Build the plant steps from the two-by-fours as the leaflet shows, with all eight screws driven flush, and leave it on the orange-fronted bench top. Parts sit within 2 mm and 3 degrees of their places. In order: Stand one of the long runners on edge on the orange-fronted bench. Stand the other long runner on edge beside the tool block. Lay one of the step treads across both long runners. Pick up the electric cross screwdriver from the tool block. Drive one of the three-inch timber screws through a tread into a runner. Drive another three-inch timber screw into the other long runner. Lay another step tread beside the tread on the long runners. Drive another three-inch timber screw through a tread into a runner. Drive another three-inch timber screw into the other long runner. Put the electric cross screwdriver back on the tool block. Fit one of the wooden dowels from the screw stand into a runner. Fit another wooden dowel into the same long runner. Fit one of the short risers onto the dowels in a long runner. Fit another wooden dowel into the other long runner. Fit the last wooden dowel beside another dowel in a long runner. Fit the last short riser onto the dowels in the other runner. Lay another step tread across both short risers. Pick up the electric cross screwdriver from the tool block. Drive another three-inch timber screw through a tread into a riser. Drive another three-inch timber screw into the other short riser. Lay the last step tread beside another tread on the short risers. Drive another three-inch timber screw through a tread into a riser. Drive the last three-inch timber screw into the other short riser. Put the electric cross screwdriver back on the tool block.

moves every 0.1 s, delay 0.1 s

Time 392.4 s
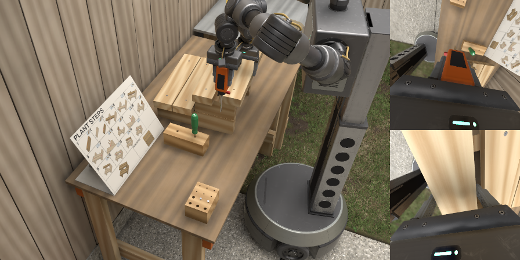C544 R556761611500600500406500535089e552670665 L529723539500600501408499540042e559643485

R495523538e501517532
R498533518e495526513
R499529505e494523502
R500517500e496514498
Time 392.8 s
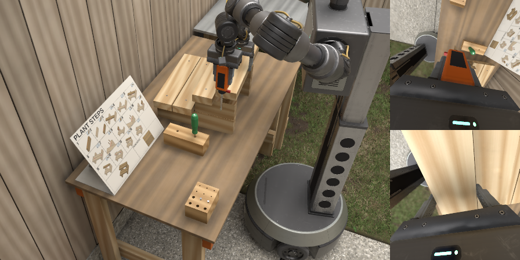C544 R554770625500600500406500534089e553675680 L530723540499600500408499540042e559643485

Re498505497
hold
hold
hold
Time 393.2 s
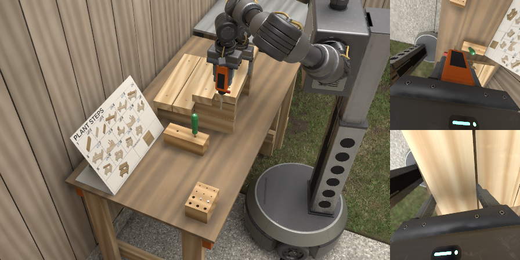C544 R554773625500600500406500535089e552679680 L530723540499600500408499540042e559643485

R501509499
R501519499
R502523500
R501518501
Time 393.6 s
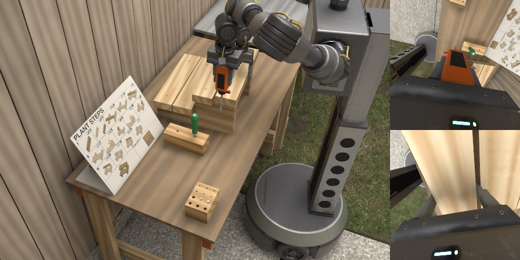C544 R554778624500600500406500535089e551682679 L530723540499600500408499540042e559643485

R501509500
R501502500
hold
hold
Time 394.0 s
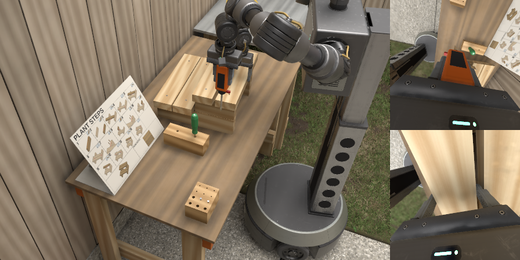C544 R554782625500600500406500534089e550686679 L530723540499600500408499540042e559643485

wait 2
R501497500
R501496500
hold
R500498501
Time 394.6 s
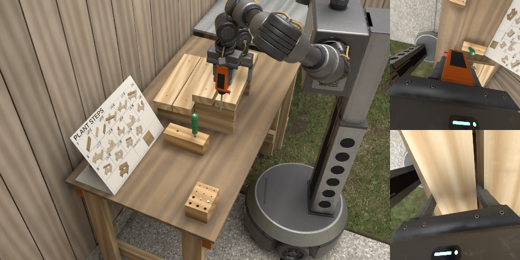C544 R554782625500600500406500535089e550686679 L530723540499600500408499540042e559643485

R500500501
hold
hold
R501501500500500500510
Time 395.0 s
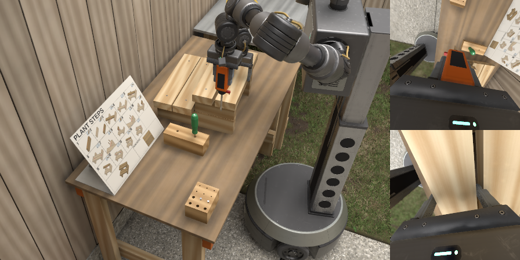C544 R554782625500600500406500535089e550687679 L530723540499600500408499540042e559643485

R501501500500500500506
hold
hold
R500500500500500501500
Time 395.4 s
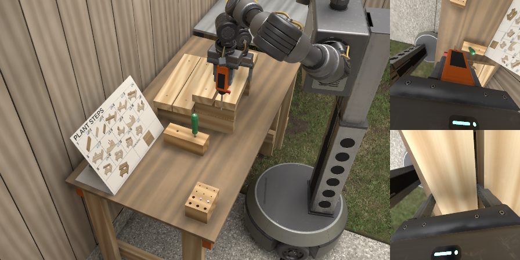C544 R554783625500600500406500535095e550687679 L530723540499600500408499540042e558643485

R501498500502500504500
R501496500503500507500
R501495500504499510500e499487480
R501494499504500512500e500480472
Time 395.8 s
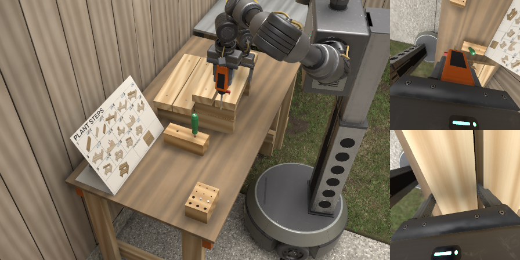C544 R554782625494600503406494535095e550686677 L530723540499600500408499540042e558643485

R501494499504500512500e501476468
R501495500504500511500e501481469
R501496501503500509500
R501497501502500507500
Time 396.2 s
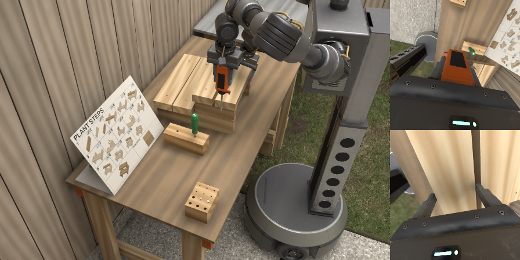C544 R554780624479597508408478534095e550678666 L530723540499600500408499540042e558643485

R498498502501500504500
R495499502
R492500503
R493500503
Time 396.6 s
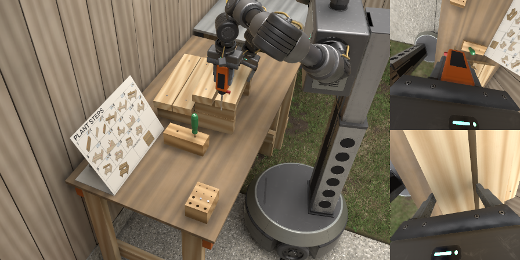C544 R553779625475596509410473533095e550677662 L530723540499600500408499540042e558643485

R494500503
hold
hold
hold
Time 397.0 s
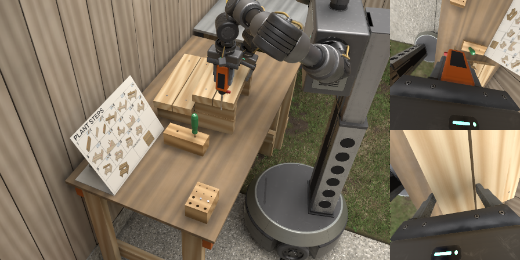C544 R552779626475596509410473533095e550677664 L530723540499600500408499540042e558643485

R500500500
R502490499 L498504493
R505473498e511465493 L494515480
R503462504499506501500e517451501 L489527463
R498464514496517500500e517458522 L486536450
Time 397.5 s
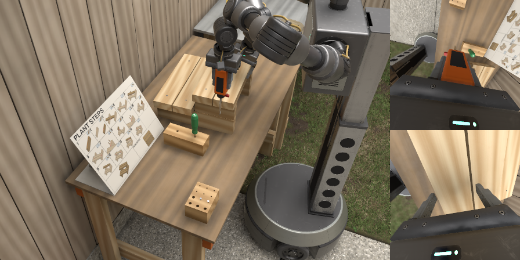C544 R553773626474596509410473534095e551672663 L528726536500600500408500540042e558645483

R491475524492529499500e514477541 L484541443500500500500
R486485530490536499500 L482543443
R484492533489539500500 L480544444
R486495531490540500500 L481543443499500500500e507532475
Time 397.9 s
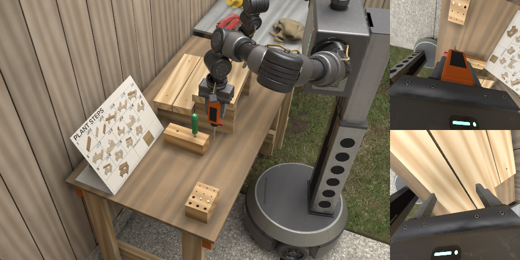C544 R549764634478597509430478568095e557660675 L521743514500600501408500540042e560658470

R488496528491541499500 L482543442e506531479
R491496526491541499500 L483543442e506529482
R493495526491541499500 L484541447e504534483
R495496527492542499500 L486537455e502531487
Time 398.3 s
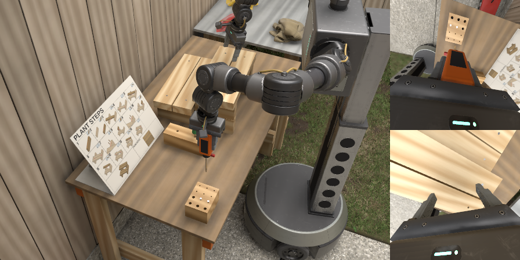C544 R545762645483598506476490597095e561661691 L514760492501600501408501540042e562671461

R497496528493542498500 L490532467e500528491
R500496529493543498500 L493529479e499521495
R503495529494542498500 L497521490e498515498
R506495529494542498500 L499510497
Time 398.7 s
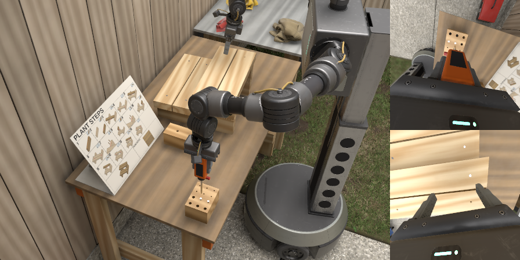C544 R544761656489599504532499595095e567662703 L510773480501600500408500540042e562681457

R508496528495542497500 L500501500
R510496528495543497500 L500498501
R513495529496542497500e521500526
R514495529497540497500e522499525
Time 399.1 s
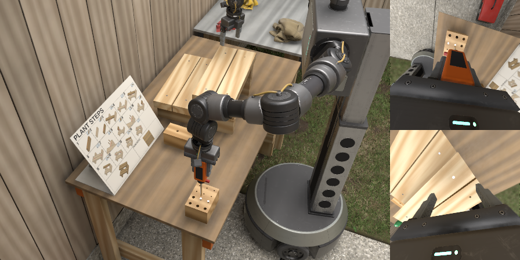C544 R547759667494600502578503562095e574664714 L510775480500600500408500540042e562683456

R515495528498536497500e522500524
R515496526498532497500e522502523
R513496524499526498500
R511497521499520498500
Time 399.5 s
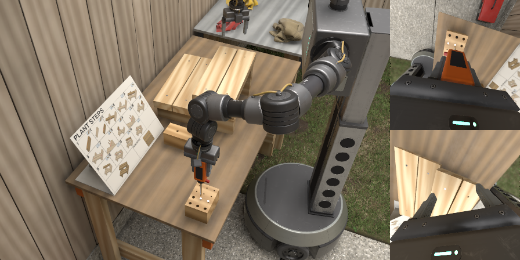C544 R553757677499600500598501520095e583664723 L510775480500600500408500540042e562683457

R508498515500513499500
R505499508500506499500
hold
hold
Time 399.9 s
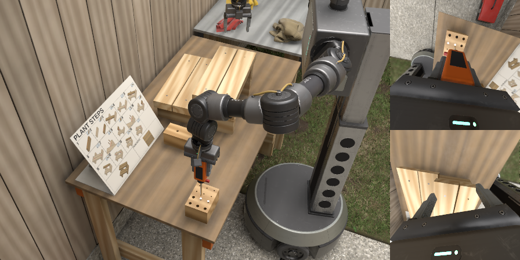C544 R555757682500600500600500505095e588665728 L510774480500600500408500540042e562683457

hold
L500503500
L500507500e498507500
L500508500e498511499
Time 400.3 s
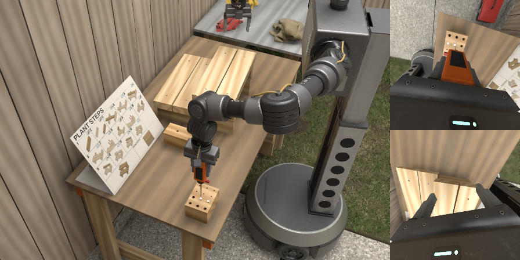C544 R555757682500600500600500505095e588665728 L510775480500600500408500540042e562683457

L500505500
L501503500
L501502500
L501503500
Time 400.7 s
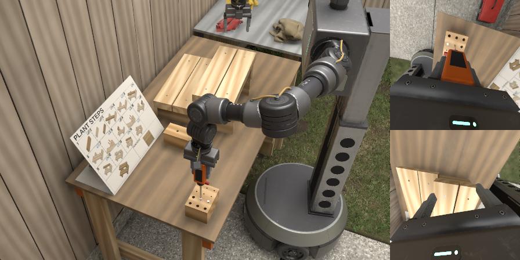C544 R555757682500600500600500505095e588665728 L510777480500600500408500540042e561686456

hold
hold
hold
hold
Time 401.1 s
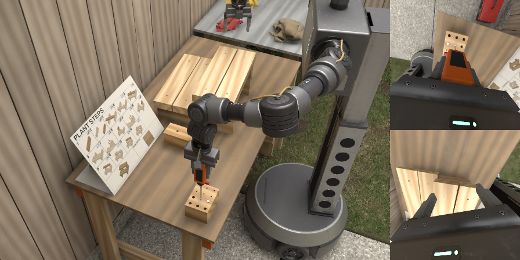C544 R555757682500600500600500505095e588665728 L510778480500600500408500540042e561686456

R500499500 L501501500
hold
hold
hold
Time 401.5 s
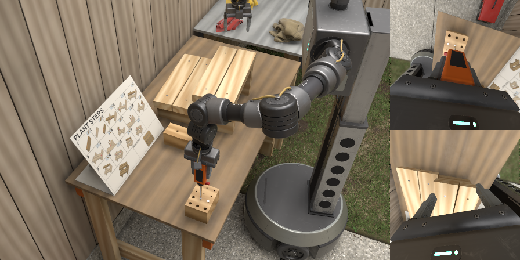C544 R555756682500600500600500505095e588664728 L510778480500600500408500540042e561687456

hold
hold
hold
hold
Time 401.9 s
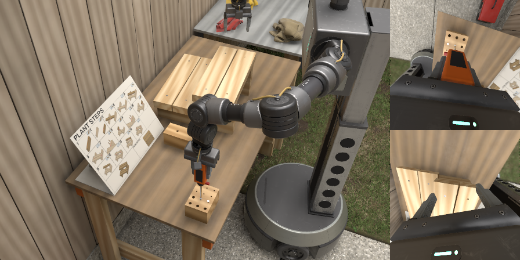C544 R555756682500600500600500505095e588664728 L510778480500600500408500540042e561687456

hold
hold
hold
hold
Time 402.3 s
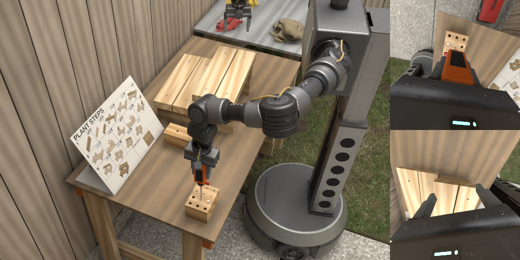C544 R555756682500600500600500505095e588664728 L510778480500600500408500540042e561687456

L500497500
L500492500
L499487500
L500483500
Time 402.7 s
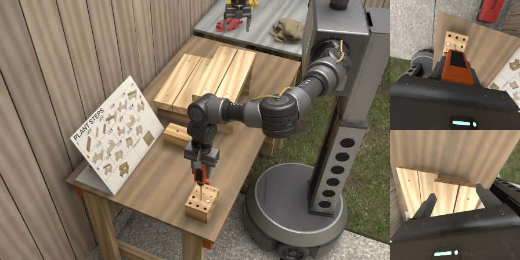C544 R555757682500600500600500505095e588665728 L510777480500600500408500540042e562686456

L501482501
L501481501
L500481501
L499481500
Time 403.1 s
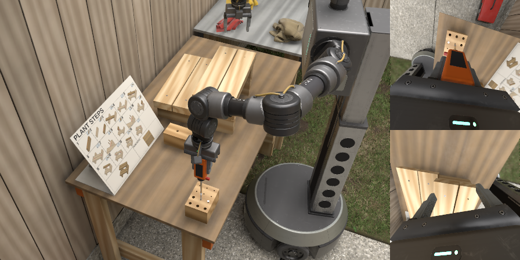C544 R555756682500600500600500505095e588664728 L510770480500600500408500540042e563684456

L500480500
L500480500
L501479501
L500479501
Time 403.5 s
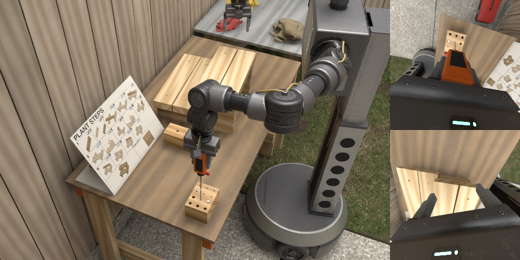C544 R555756682500600500600500505095e588664728 L510763480500600500408500540042e564682456

L500479501e502486503
L500482500e502483504
L501488500e502487503
hold
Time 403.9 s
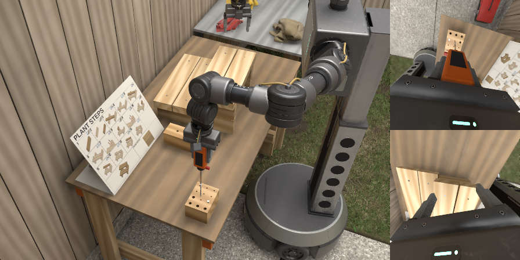C544 R555757682500600500600500505095e588665728 L510756480500600500408500540042e564677456

L501498500
hold
hold
L500490500
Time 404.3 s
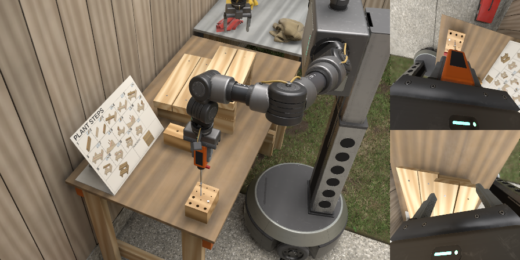C544 R555756682500600500600500505095e588665728 L510756480500600500408500540042e565676457

L500480501
L500471501e502482505
L501471501e503477507
L501480500e502482506
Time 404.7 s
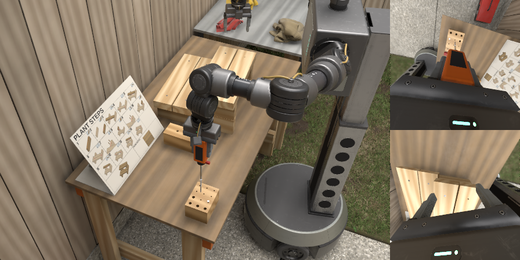C544 R555756682500600500600500505095e588665728 L510748480500600500408500540042e565673457

L501491500
hold
hold
L500499500
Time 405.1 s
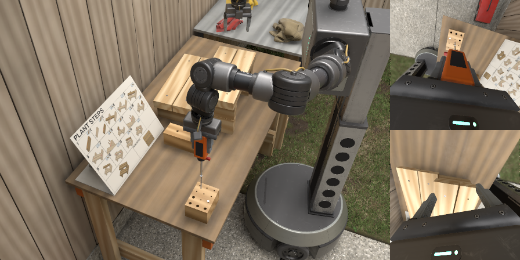C544 R555756682500600500600500505095e588665728 L510745480500600500408500540042e566668459

B500500496
B500500485
B500500468
R501500502 L499498503 B500500451
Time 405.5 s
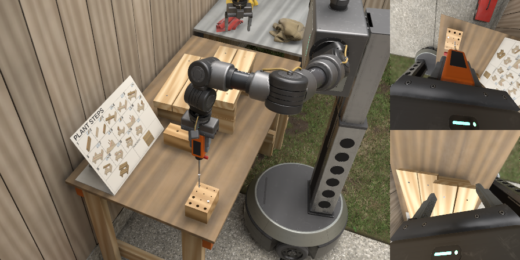C544 R558756684500600500600500502095e590665729 L507745483500600500409500542042e564668460

R501501503 B500500439
B500500432
R502501502 L501498502 B500500430
B500500433
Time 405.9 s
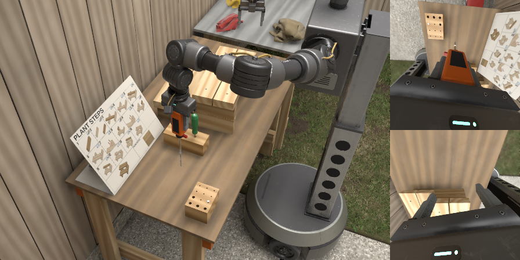C544 R576757700500600500599500484095e614665737 L489745512500600500419500558042e543668476

B500500439
R500499499 B500500449
B500500463
L500499498 B500500479
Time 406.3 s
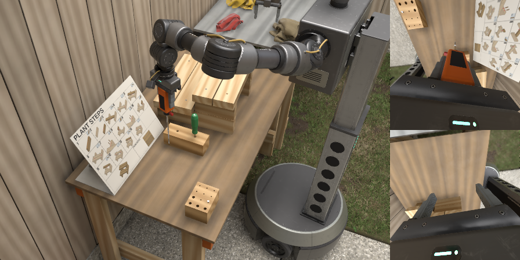C544 R596757710500600500595500468095e641665741 L478745539500600500430500571042e524668497

R499499499
L501499496
R499499498
hold
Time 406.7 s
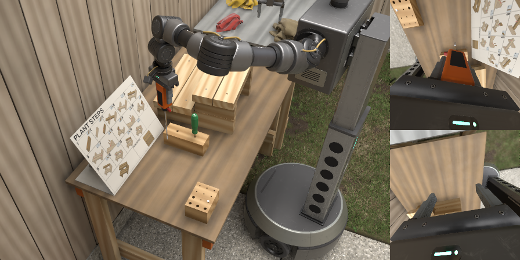C544 R598756711500600500594500465095e647665741 L477745542500600500431500573042e520668501

hold
L500498502
hold
L500499500
